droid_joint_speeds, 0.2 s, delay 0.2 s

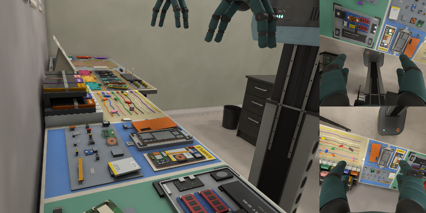R joints 0 113 12 127 -64 85 128, 354 -318 378, 0 0 -100, 0 100 0, 112, tips 19 -66 131, 19 66 131, -19 66 131, -19 -66 131. L joints 89 19 -76 93 -90 103 -16, 449 22 350, 0 0 -100, 0 -100 0, 112, tips 19 66 131, 19 -66 131, -19 -66 131, -19 66 131. Torso joints 809. Base. Camera 909 309 356, -62 -72 -32, -77 63 7

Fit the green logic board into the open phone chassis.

[0.07, -0.03, -0.04, 0.04, -0.01, 0.03, 0.02, 0.00, 0.000, 0.000, 0.000, 0.000, 0.000, 0.000, 0.000, 0.000, 0.000, 0.000, 0.000, 0.000, 0.00, 0.01, 0.01, 0.05, 0.01, 0.01, 0.03, 0.00, 0.000, 0.000, 0.000, 0.000, 0.000, 0.000, 0.000, 0.000, 0.000, 0.000, 0.000, 0.000, 0.000, 0.237, 0.048, 0.11]
